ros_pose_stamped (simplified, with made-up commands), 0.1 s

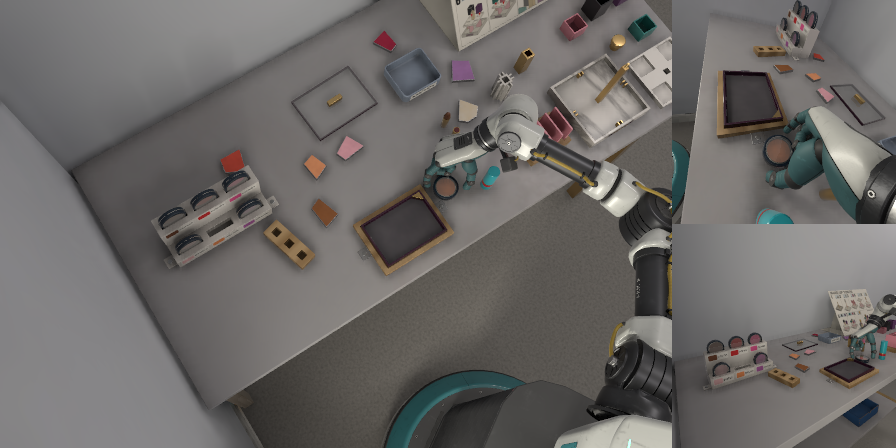R 447 -461 21, -14 31 -94, 92 40 0, 46, tips 15 5 124, 15 88 125, 6 44 75, -9 41 66, -22 39 60. Base. Camera 453 131 1485, 11 -26 -96, -89 -45 3
pose: {position: {x: 0.4468, y: -0.4606, z: 0.0211}, orientation: {x: -0.540, y: -0.824, z: -0.093, w: 0.146}}
gripper: {position: 0.0456}
thumb: {thumb_x: 0.0151, thumb_y: 0.0052, thumb_z: 0.1242}
index: {index_x: 0.0151, index_y: 0.0880, index_z: 0.1251}
middle: {middle_x: 0.0062, middle_y: 0.0435, middle_z: 0.0746}
ring: {ring_x: -0.0095, ring_y: 0.0406, ring_z: 0.0656}
little: {little_x: -0.0216, little_y: 0.0392, little_z: 0.0597}
base: {forward: 0.0000, left: 0.0000, turn_left: 0.000}

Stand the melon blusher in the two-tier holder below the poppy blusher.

pose: {position: {x: 0.4467, y: -0.4600, z: 0.0136}, orientation: {x: -0.542, y: -0.822, z: -0.093, w: 0.144}}
gripper: {position: 0.0453}
thumb: {thumb_x: 0.0149, thumb_y: 0.0060, thumb_z: 0.1244}
index: {index_x: 0.0151, index_y: 0.0882, index_z: 0.1251}
middle: {middle_x: 0.0063, middle_y: 0.0436, middle_z: 0.0747}
little: {little_x: -0.0214, little_y: 0.0392, little_z: 0.0598}
